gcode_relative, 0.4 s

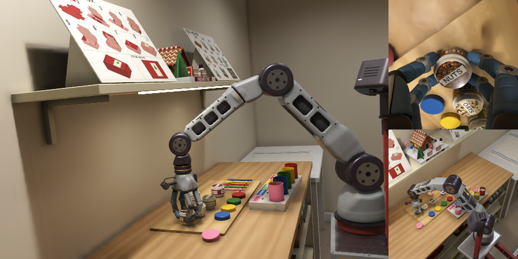R 867 218 43, 0 1 -100, 86 -50 -1, 39, tips 19 -28 146, 18 27 146, -18 27 146, -18 -28 146. Base. Camera 376 1289 467, 37 -92 -11, -93 -37 -9

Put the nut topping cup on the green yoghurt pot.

G91 G1 X-1.0 Y-0.5 Z11.7 A0.5 B0.1 C0.5 S24.3
